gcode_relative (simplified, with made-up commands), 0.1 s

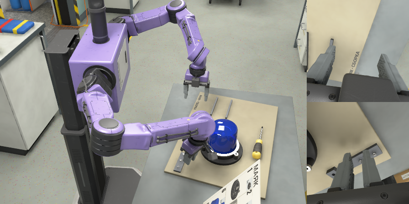R 416 -313 918, -17 15 -97, -65 -76 -1, 19. L 441 0 979, 0 -1 -100, -98 17 0, 78. Base. Camera 388 -1187 1864, -9 79 -61, 100 9 -3

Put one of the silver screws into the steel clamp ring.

T1 G91 G1 X-8.3 Y-0.7 Z-0.6 A0.0 B-0.5 C4.5 S19.3
